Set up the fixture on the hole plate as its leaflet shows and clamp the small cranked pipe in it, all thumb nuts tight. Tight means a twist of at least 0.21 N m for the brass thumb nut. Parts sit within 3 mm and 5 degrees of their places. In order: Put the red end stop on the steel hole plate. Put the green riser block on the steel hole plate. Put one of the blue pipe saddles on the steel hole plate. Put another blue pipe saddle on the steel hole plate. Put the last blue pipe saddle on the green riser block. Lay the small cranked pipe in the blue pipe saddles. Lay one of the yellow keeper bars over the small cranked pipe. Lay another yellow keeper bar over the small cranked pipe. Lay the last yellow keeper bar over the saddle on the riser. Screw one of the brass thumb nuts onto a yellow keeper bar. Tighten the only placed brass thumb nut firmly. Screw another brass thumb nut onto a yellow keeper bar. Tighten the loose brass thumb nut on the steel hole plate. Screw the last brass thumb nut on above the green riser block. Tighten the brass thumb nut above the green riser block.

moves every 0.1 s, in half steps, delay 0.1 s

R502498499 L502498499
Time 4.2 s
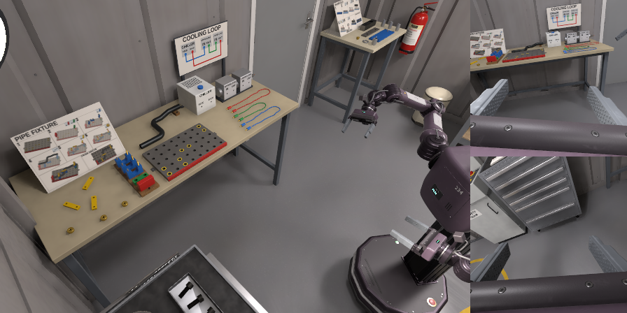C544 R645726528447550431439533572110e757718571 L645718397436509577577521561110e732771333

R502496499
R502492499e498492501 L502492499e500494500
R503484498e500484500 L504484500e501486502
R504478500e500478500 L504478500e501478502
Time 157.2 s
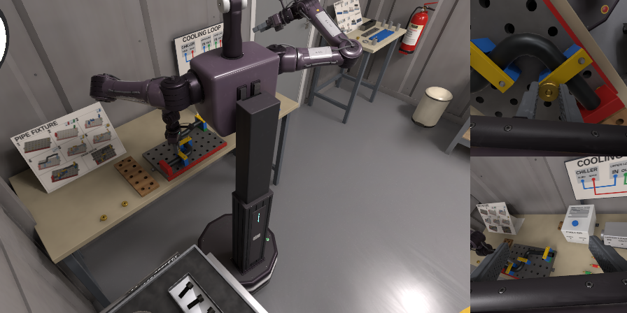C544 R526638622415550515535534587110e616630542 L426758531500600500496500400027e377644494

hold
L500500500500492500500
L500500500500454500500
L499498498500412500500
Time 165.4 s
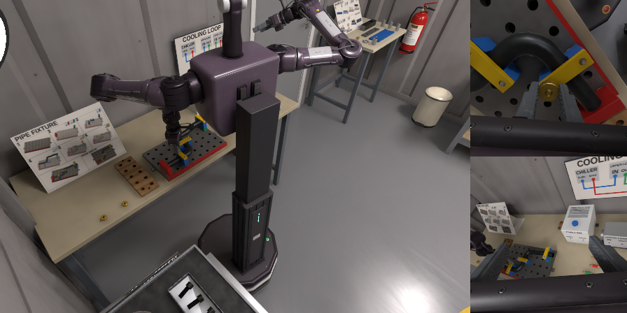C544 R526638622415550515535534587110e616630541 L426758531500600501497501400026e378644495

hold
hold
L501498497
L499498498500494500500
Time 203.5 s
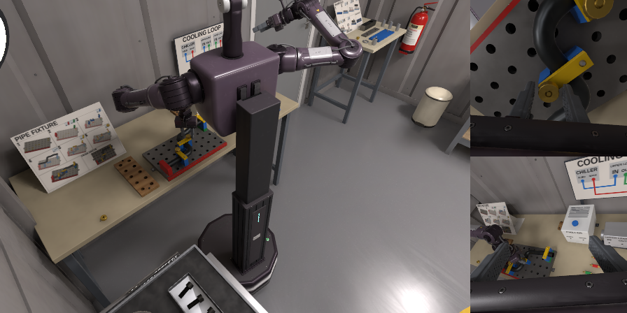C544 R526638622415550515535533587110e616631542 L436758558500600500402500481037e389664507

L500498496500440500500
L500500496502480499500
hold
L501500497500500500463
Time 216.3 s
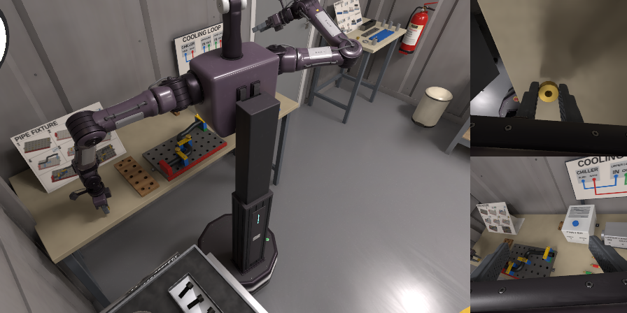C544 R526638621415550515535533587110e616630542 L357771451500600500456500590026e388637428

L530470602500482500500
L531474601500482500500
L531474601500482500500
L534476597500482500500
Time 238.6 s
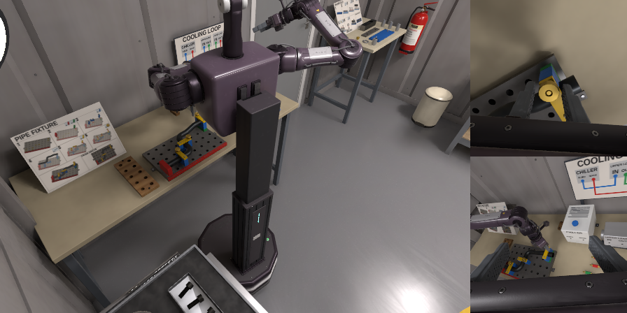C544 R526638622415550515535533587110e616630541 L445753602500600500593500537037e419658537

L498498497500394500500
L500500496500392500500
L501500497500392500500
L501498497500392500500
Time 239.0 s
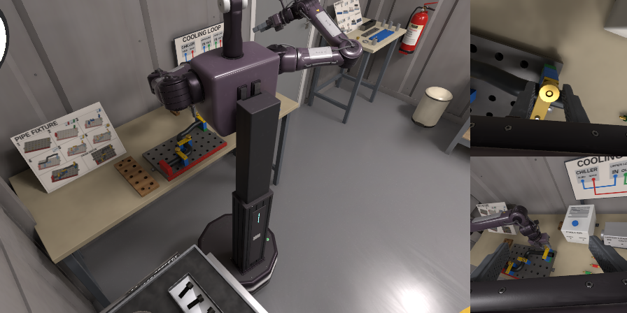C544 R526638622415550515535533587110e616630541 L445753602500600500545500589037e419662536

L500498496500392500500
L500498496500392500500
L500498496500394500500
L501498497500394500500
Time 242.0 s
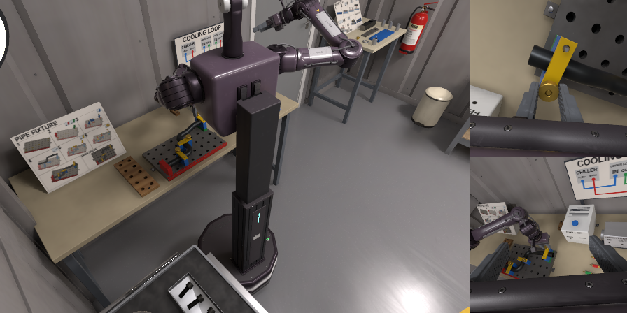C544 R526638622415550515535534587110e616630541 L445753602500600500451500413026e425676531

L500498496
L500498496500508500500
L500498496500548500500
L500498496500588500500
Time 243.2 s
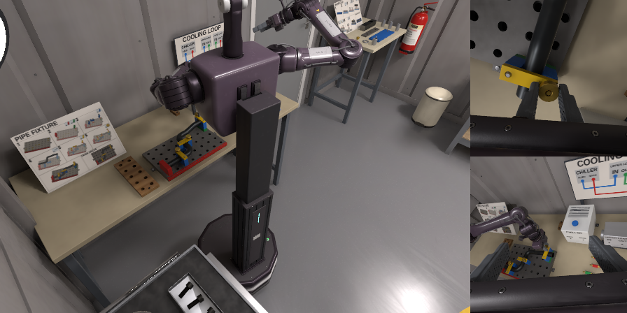C544 R526638622415550515535534587110e616630541 L445753602500600500427500569026e421668534

L500498496500608500500
L500498496500608500500
L500498496500608500500
L500498496500606500500
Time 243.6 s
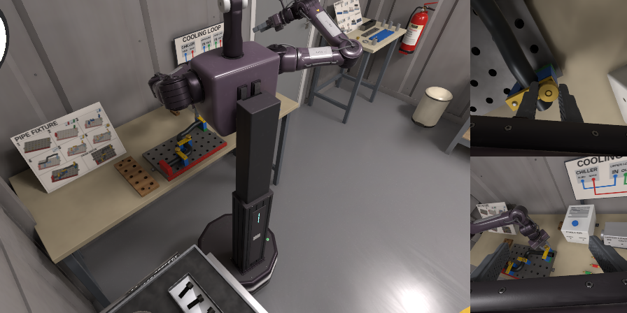C544 R526638622415550515535533587110e616630541 L445753602500600500503500600026e419664535

L500498496500608500500
L500498496500608500500
L500498496500608500500
L500498496501608502500
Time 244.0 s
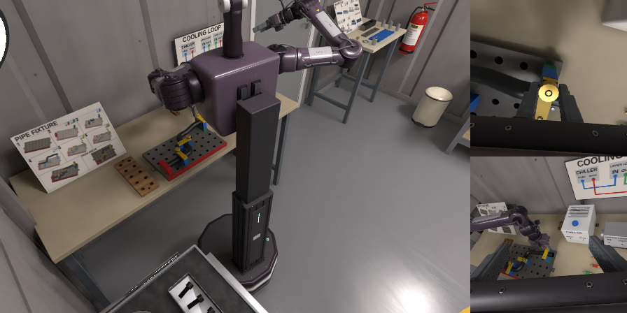C544 R526638622415550515535533587110e616630541 L445753602500600500576500565026e419660537

L500498496501608502500
L498498497500608500500
L501498497500606500500
L501498497500608500500
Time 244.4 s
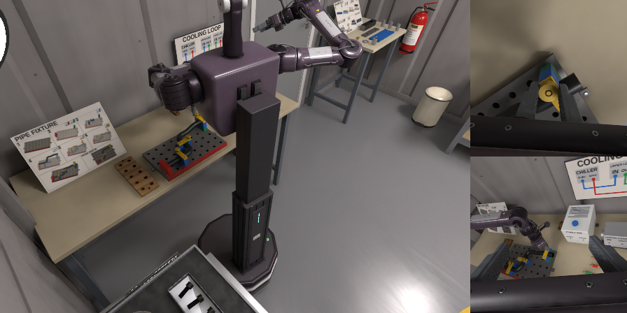C544 R526638622415550515535533587110e616630541 L445753602500600500600500498026e419656538

L501500497500608500500e512470511
L501500497500608500500
L501500497500608500500
L500500496500600500511
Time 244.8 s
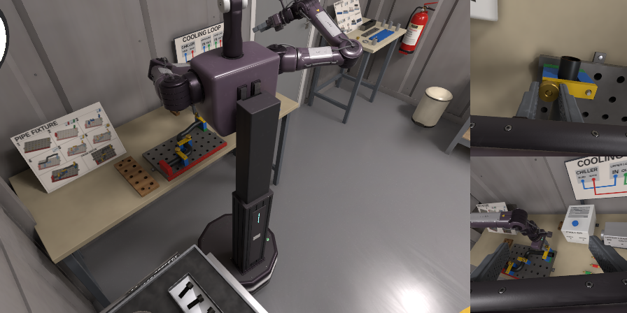C544 R526638622415550515535533587110e616630541 L445753602500600500558500418026e420648541

L500500496500562500500
hold
hold
L498498497502492499500
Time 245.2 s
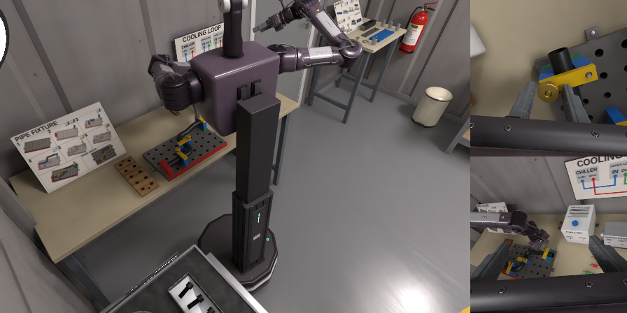C544 R526638622415550515535534587110e616630541 L445753602500600500533500406037e421646541

L498496497502454499500
L500498496500412500500
L501498497500394500500
L499498498500392500500
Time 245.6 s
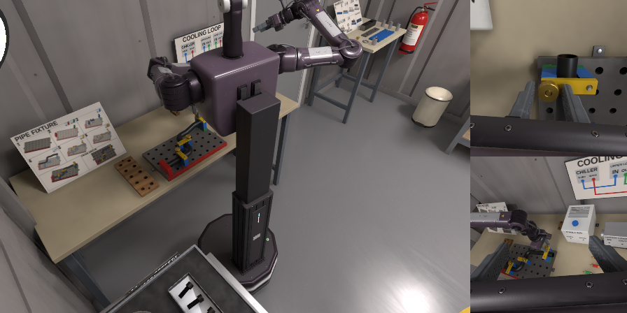C544 R526638622415550515535533587110e616630541 L445753602500600500578500438037e419651540

L498498497500392500500
L500498496500392500500
L500498496500394500500
L500500496500394500500
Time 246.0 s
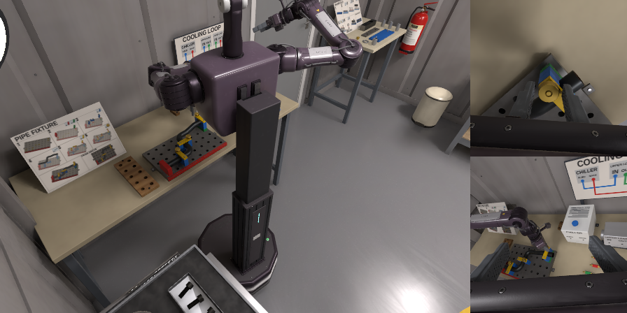C544 R526638622415550515535534587110e616630541 L445753602500600500599500516037e419656538

L500500496500392500500
L500498496500392500500
L500498496500392500500
L500498496500394500500
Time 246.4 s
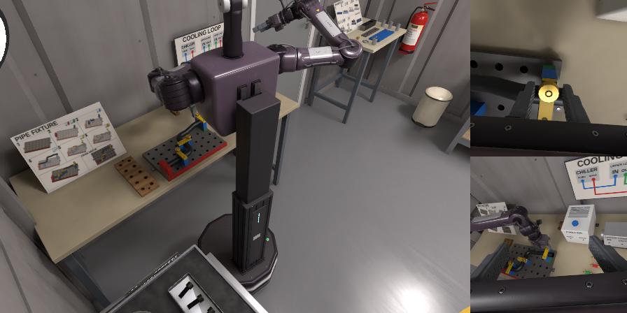C544 R526638622415550515535533587110e616630541 L445753602500600500554500584037e419662536

L501498497500394500500
L500500496500392500500
L501498497500392500500
L500498496500394500500
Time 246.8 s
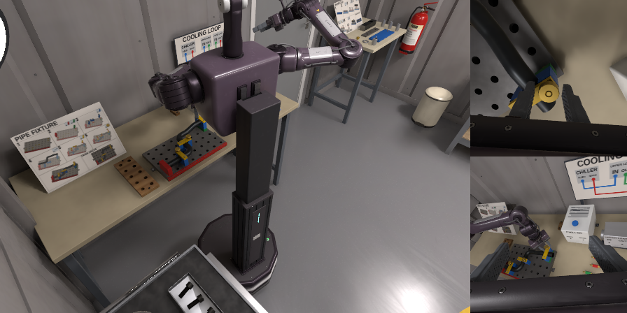C544 R526638622415550515535533587110e616630541 L444753602500600500474500596037e420666534

L500498496500394500500
L498498497500392500500
L501498497500392500500
L501498497500392500500
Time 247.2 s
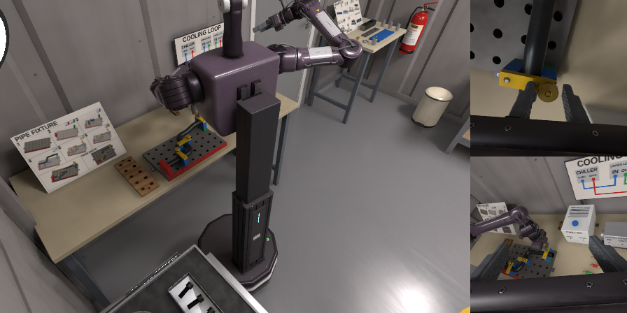C544 R526638622415550515535533587110e616630541 L444753602500600500416500555037e421669533

L500500496500392500500
L500500496500394500500
L500498496500394500500
L500498496502392499500
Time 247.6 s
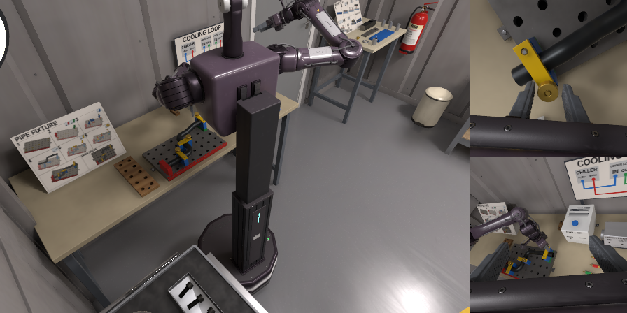C544 R526638622415550515535533587110e616630541 L444753602500600499406500465037e423673532

L501498497502392499500e506508498
L501498497500400500500
L501496497500440500500
L500498496500480500500
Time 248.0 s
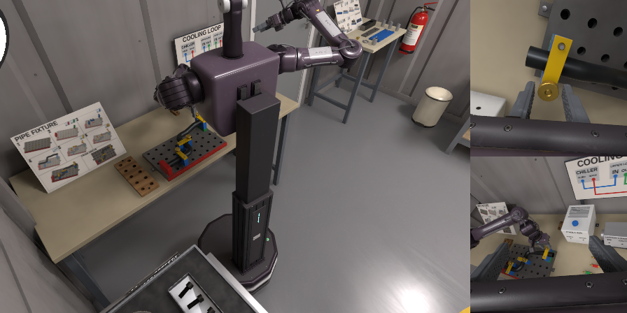C544 R526638622415550515535533587110e616630541 L445753602500600500449500414037e424675531

hold
L500498496500500500463
hold
L501498497
hold
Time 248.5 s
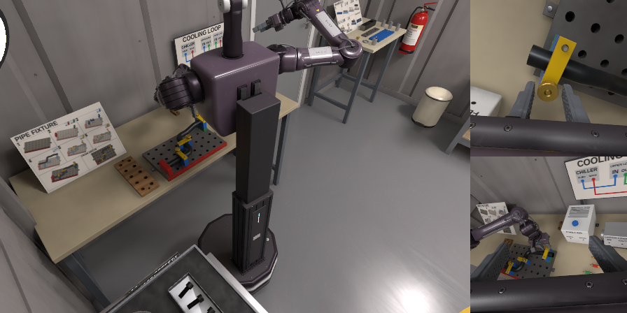C544 R526638622415550515535533587110e616630541 L444753602500600500450500413032e425675531

hold
hold
hold
hold
L500498496502546499500
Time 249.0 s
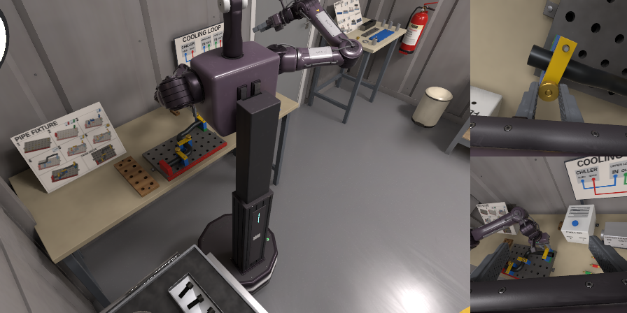C544 R526638622415550515535533587110e616630541 L445753602500600499450499413027e425675531

L500498496502592499500
L500498496500608500500
L500500496500608500500
L500498496500606500500
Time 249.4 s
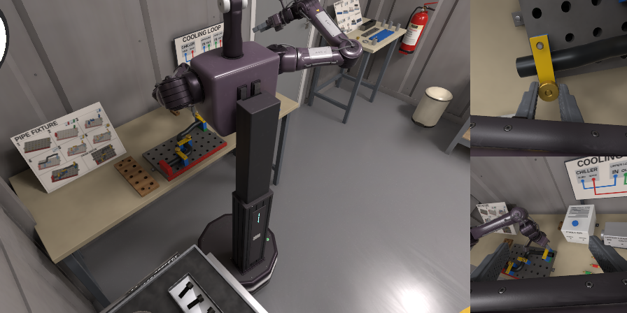C544 R526638622415550515535533587110e616630541 L445753602500600500407500462027e423673532

L500498496500608500500
L500500496500608500500
L500500496500608500500
L500500496500608500500
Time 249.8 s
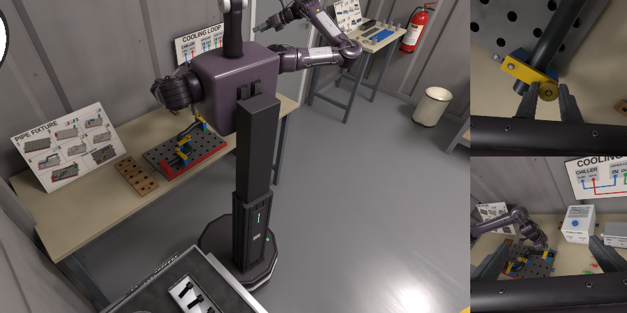C544 R526638622415550515535533587110e616630541 L445753602500600500410500543027e421670533

L500500496500608500500
L498500497500608500500
L498500497500608500500
L498498497500606500500
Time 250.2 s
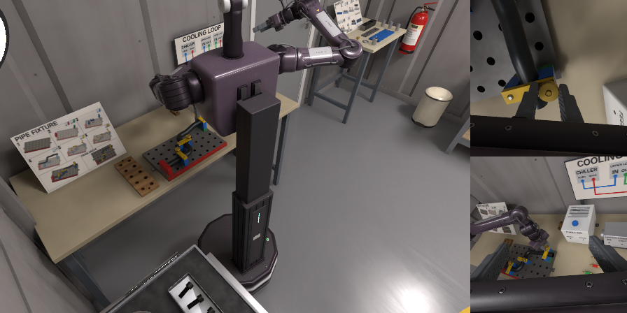C544 R526638622415550515535533587110e616630541 L445753602500600500472500596027e420667534

L498498497500608500500
L498500497501608502500
L498500497501608502500
L498498497500606500500
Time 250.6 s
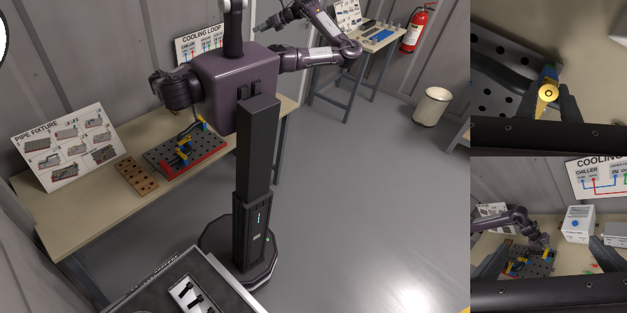C544 R526638622415550515535533587110e616630542 L445753602500600500561500579027e419661536

L498498497500606500500e503470512
L498500497500608500500
L498500497501608502500
L501500497503608501500
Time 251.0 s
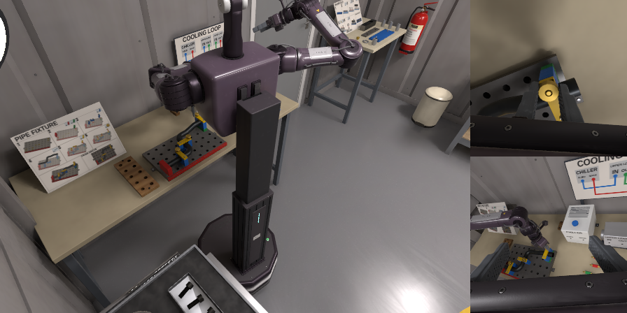C544 R526638622415550515535534587110e616631542 L445753602500600500598500519027e419657538

L501500497500608500500
L501500497500606500500
L501500497500608500500
L500500496500608500500
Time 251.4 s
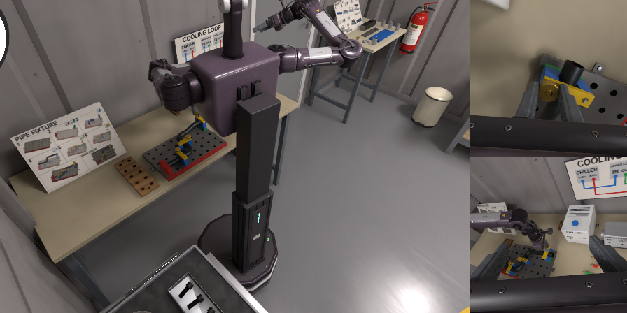C544 R526638622415550515535533587110e616631542 L445753602500600500574500432027e420650540

L500498496502600499500
L500498496502564499500
L501498494500524500500
L502498496
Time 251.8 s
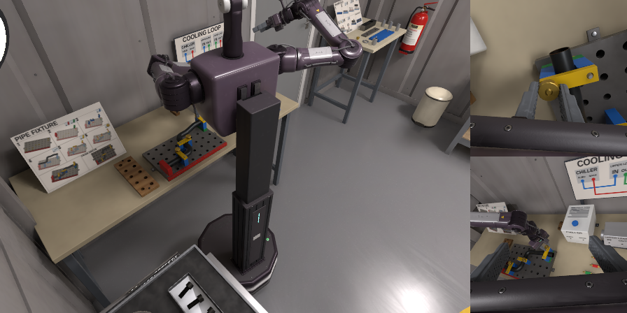C544 R526638622415550515535534587110e616631542 L444753602500600500534500406027e420646541

hold
L502498496500502500517
hold
hold
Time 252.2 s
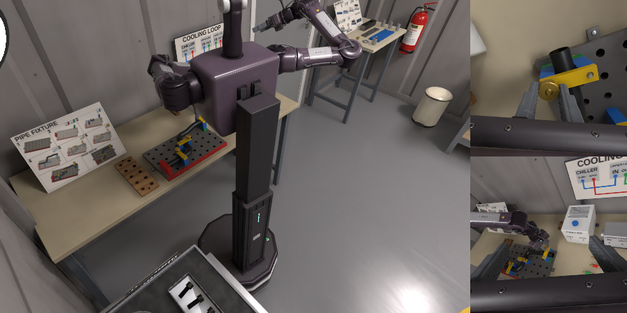C544 R526638622415550515535533587110e616631541 L444753602500600500533500406027e421646541

hold
hold
hold
L498496497
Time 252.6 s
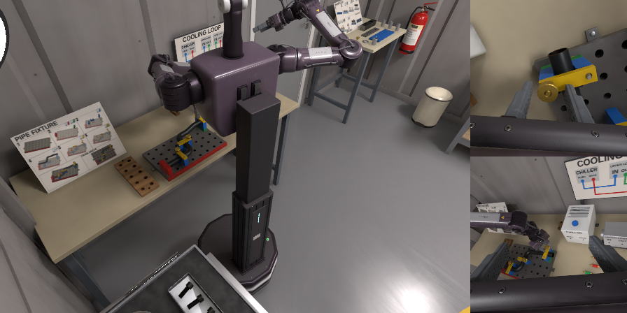C544 R527638622415550515535533587110e616631541 L445753602500600500533500406044e421646541

L500476493
L507450488
L516426480
L522410472
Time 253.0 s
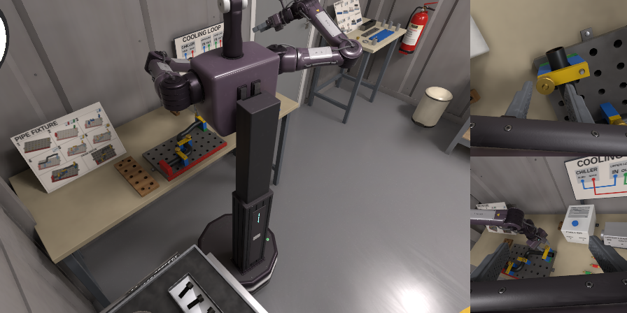C544 R526638622415550515535534587110e616631541 L446746600500600500533500406044e418643541

L526402467
L527408468499500498540
L522426474499500498540e493454493
L515448479498498501540e502454496
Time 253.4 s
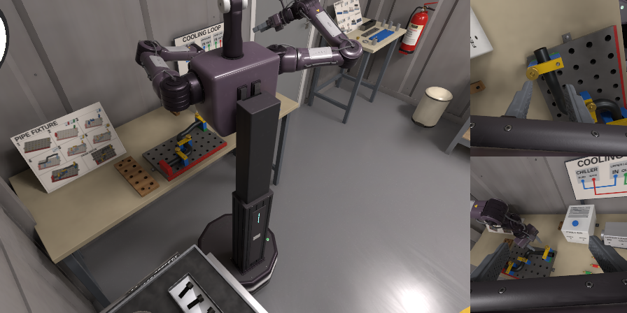C544 R526638622415550515535533587110e616630541 L452724594500600501533500406044e411628537

L509474487498500501540e507472500
L504492495500500500540
L501498497500500500540
L498498497500500500539
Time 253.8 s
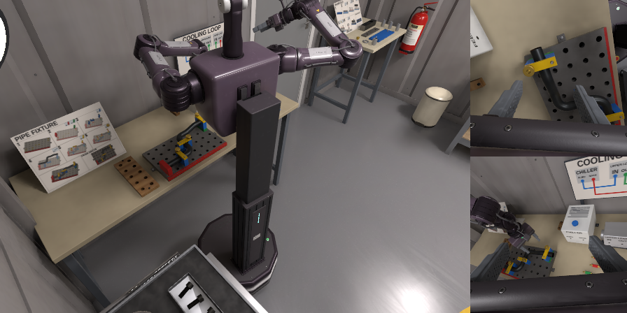C544 R526638622415550515535534587110e616630542 L453721593500600500533500406085e412624537

hold
L500500496
hold
hold
